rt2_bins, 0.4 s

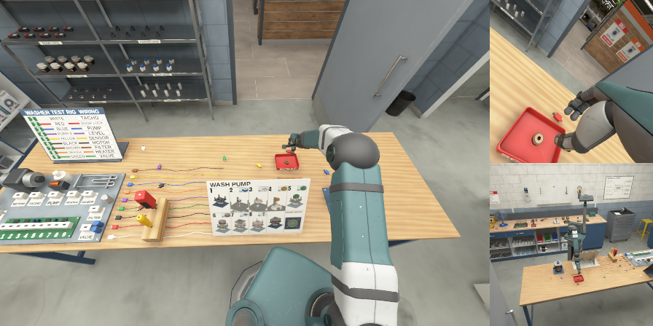R 646 362 138, 1 0 -100, 86 51 1, 35, tips 15 22 125, 24 72 125, 7 72 126. Base. Head 35 56. Camera -2 214 915, 46 32 -83, 57 -82 0

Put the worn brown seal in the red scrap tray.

0 128 128 136 128 128 128 162 128 128 128 128 128 128 128 128 128 128 128 128 128 128
